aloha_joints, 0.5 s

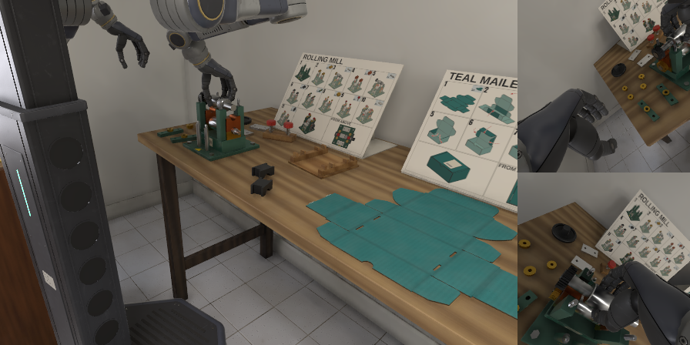R joints -2 90 -105 98 54 -92 118, 430 54 150, 1 1 -100, 97 -24 1, 33, tips 15 21 124, 21 70 126, 5 70 125, -12 70 121, -27 66 109. L joints 91 52 -52 115 73 -99 -15, 372 376 243, 0 0 -100, -94 34 0, 44, tips 15 -17 124, 21 -76 126, 4 -76 125, -13 -77 122, -28 -79 109. Torso joints 587. Base. Camera -405 -717 411, 74 54 -41, 59 -81 0
[1.587, 0.908, -0.902, 2.013, 1.280, -1.735, -0.267, 0.45, 0.015, -0.017, 0.124, 0.021, -0.076, 0.126, 0.004, -0.076, 0.125, -0.013, -0.077, 0.122, -0.028, -0.079, 0.109, -0.033, 1.572, -1.829, 1.707, 0.940, -1.601, 2.062, 0.35, 0.015, 0.021, 0.124, 0.021, 0.070, 0.126, 0.005, 0.070, 0.125, -0.012, 0.070, 0.121, -0.027, 0.066, 0.109, 0.587, 0.000, 0.000, 0.000]

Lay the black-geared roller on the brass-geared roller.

[1.588, 0.906, -0.902, 2.015, 1.280, -1.736, -0.267, 0.46, 0.015, -0.017, 0.124, 0.021, -0.076, 0.126, 0.004, -0.076, 0.125, -0.013, -0.077, 0.122, -0.028, -0.079, 0.109, -0.035, 1.524, -1.864, 1.692, 0.889, -1.575, 2.078, 0.19, 0.016, 0.060, 0.109, 0.020, 0.045, 0.118, 0.005, 0.059, 0.121, -0.012, 0.065, 0.120, -0.028, 0.066, 0.109, 0.587, 0.000, 0.000, 0.000]
